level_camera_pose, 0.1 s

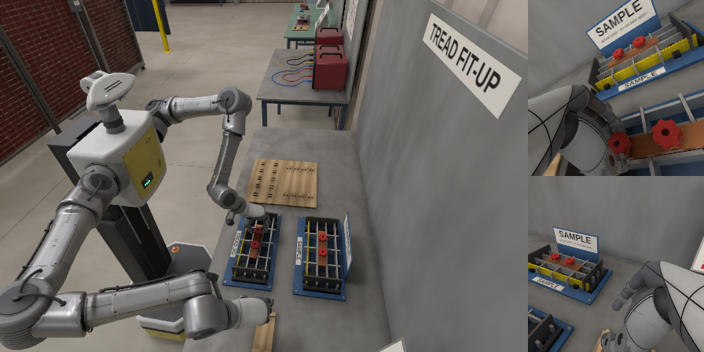R -42 807 364, 3 87 50, 100 0 -6, 21, tips 14 25 134, 17 77 136, 7 47 80, -11 43 71. L -52 901 697, 0 100 0, -98 0 -20, 23, tips 15 -29 134, 26 -68 135, 6 -68 135, -11 -44 67. Base. Camera 959, -2 66 75, 100 3 0
R489702341503587550600500494021t500500500i500500500m500500500r500500500 L487725424500600500402500480023t500500500i500500500m500500500r500500500 B500500500

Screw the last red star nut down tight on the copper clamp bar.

Ri501500500r500500499 L487725424500600500404500528008t503469489i497517494m500517493r500500497
